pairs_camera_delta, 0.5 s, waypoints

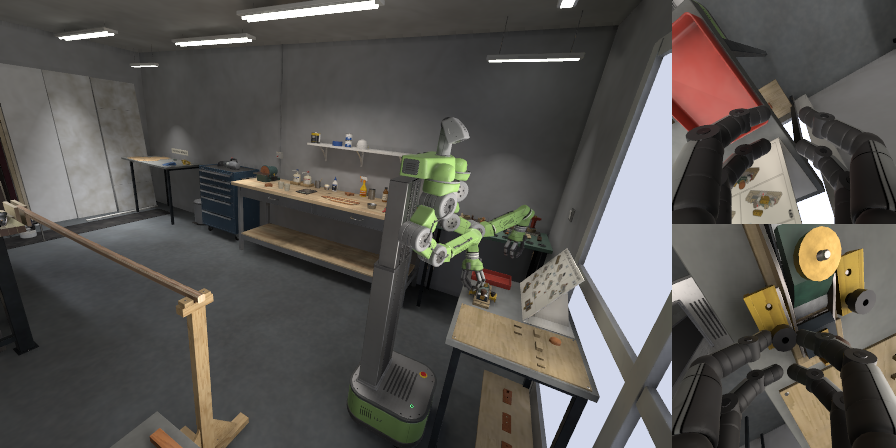R 686 318 1487, 6 99 9, 67 3 -74, 19, tips 19 -17 147, 18 18 147, -18 10 145, -18 -9 144. L 1026 178 1727, -9 95 32, 88 -7 46, 26, tips 18 21 146, 18 -21 147, -18 -21 147, -18 21 147. Base. Camera 766, 8 -94 -32

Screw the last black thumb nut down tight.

R: position x=-3 y=-1 z=+14 rotation rx=+8.6 ry=+50.5 rz=+9.5 grip=-16 thumb thumb_x=+0 thumb_y=+9 thumb_z=-3 index index_x=+0 index_y=-12 index_z=-4 middle middle_x=+0 middle_y=-3 middle_z=-2 ring ring_x=+0 ring_y=+3 ring_z=-2 | L: position x=+0 y=+0 z=+0 rotation rx=+0.1 ry=+0.0 rz=+0.0 grip=-1 thumb thumb_x=+0 thumb_y=+0 thumb_z=+0 index index_x=+0 index_y=+0 index_z=+0 middle middle_x=+0 middle_y=+0 middle_z=+0 ring ring_x=+0 ring_y=+0 ring_z=+0 | base forward=+0 left=+0 turn_left=+0.0
